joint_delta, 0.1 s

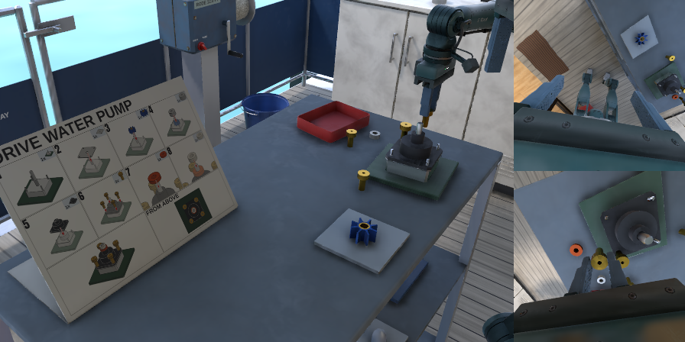R joints 65 86 -61 118 -89 95 -102, 352 -396 998, -1 0 -100, 72 69 -1, 26. L joints 120 18 -82 67 -68 115 -123, 472 89 1267, 0 0 -100, 0 -100 0, 110. Torso joints 413. Base. Camera 860 672 1510, -8 -85 -53, -100 9 1

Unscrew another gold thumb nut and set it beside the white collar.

R487508505454489491705490 B500500500
